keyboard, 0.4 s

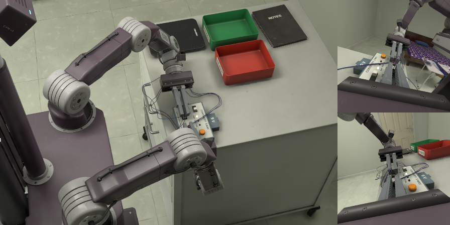R 59 1382 976, -22 24 94, 97 0 23, 10. L 45 1379 1036, 21 25 -95, -97 -6 -23, 10. Camera 2083, 0 80 60, 100 1 0

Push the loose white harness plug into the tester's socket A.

R> x9 L> a1 f2 w1 k3 l3 x10
